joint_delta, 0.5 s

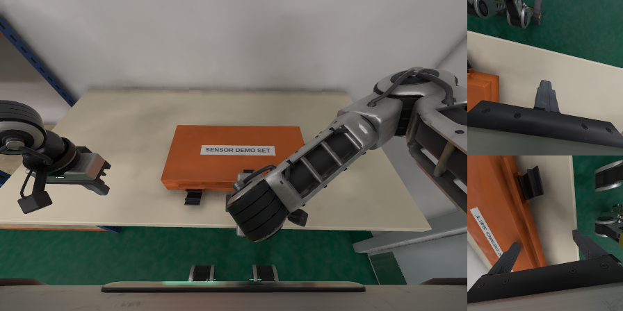R joints 80 13 -111 135 46 -96 37, 276 -31 54, 42 -1 -91, -91 2 -42, 104. L joints 59 86 -74 134 -102 81 48, 292 317 82, 0 0 -100, 2 100 0, 0. Torso joints 423. Base. Head 0 54. Camera 113 0 466, 59 0 -81, 0 -100 0

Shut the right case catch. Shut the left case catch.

R531624565557626548412466 L495311497573441600737500 B500500500
